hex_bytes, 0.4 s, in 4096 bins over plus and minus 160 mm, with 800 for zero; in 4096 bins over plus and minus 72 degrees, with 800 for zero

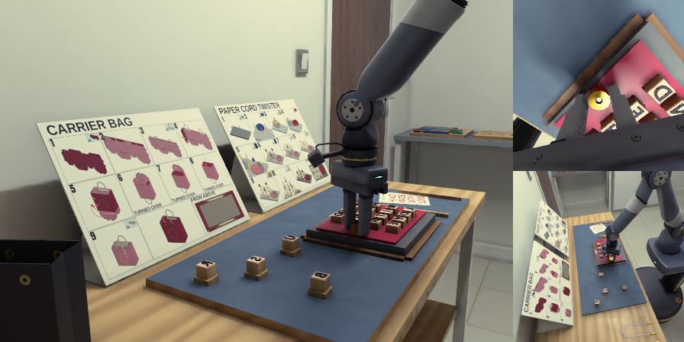R 189 281 822, 1 100 0, -44 0 90, 31. Base. Camera 337, 0 20 98, 100 1 0

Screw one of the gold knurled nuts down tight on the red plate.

7FE8047FD80380580FFFF800800800
